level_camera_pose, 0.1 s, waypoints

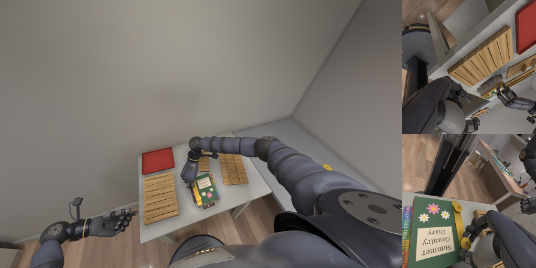R -42 701 297, 0 100 0, -33 0 -94, 18, tips 15 28 124, 23 62 125, 6 60 125, -10 40 66, -21 40 59. L -284 620 137, 93 -17 31, -16 -98 -6, 19, tips 15 -23 124, 15 -71 125, 7 -43 74, -10 -40 66, -21 -39 59. Base. Camera 771, 0 74 68, 100 0 0
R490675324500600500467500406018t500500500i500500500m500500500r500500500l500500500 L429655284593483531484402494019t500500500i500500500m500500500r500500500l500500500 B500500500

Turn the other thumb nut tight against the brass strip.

R490675324500600500452500412002t502523493i498488496m500491495r500500496l500500498 L429655285594483531484401494019
